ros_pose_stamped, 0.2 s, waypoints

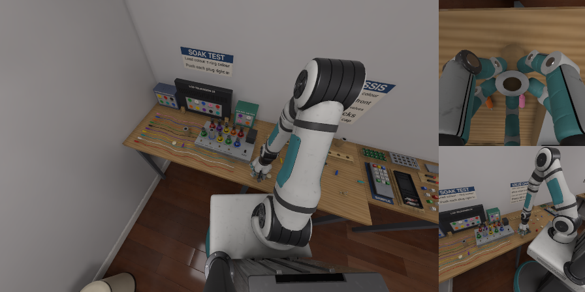R 362 -57 75, 0 0 -100, 97 26 0, 34, tips 0 -23 147, 22 -7 146, 15 21 146, -15 22 147, -24 -7 147. Base. Camera 12 185 913, 55 -1 -84, -2 -100 0
pose: {position: {x: 0.3617, y: -0.0570, z: 0.0748}, orientation: {x: 0.608, y: 0.794, z: 0.000, w: 0.002}}
gripper: {position: 0.0339}
thumb: {thumb_x: 0.0000, thumb_y: -0.0230, thumb_z: 0.1466}
index: {index_x: 0.0224, index_y: -0.0072, index_z: 0.1464}
middle: {middle_x: 0.0150, middle_y: 0.0207, middle_z: 0.1459}
ring: {ring_x: -0.0149, ring_y: 0.0217, ring_z: 0.1470}
little: {little_x: -0.0237, little_y: -0.0074, little_z: 0.1466}
base: {forward: 0.0000, left: 0.0000, turn_left: 0.000}

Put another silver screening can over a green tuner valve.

pose: {position: {x: 0.3637, y: -0.0556, z: 0.1001}, orientation: {x: 0.608, y: 0.794, z: 0.000, w: 0.002}}
gripper: {position: 0.0191}
thumb: {thumb_x: 0.0000, thumb_y: -0.0079, thumb_z: 0.1390}
index: {index_x: 0.0035, index_y: -0.0016, index_z: 0.1358}
middle: {middle_x: 0.0036, middle_y: 0.0056, middle_z: 0.1368}
ring: {ring_x: -0.0020, ring_y: 0.0023, ring_z: 0.1355}
little: {little_x: -0.0031, little_y: -0.0010, little_z: 0.1354}
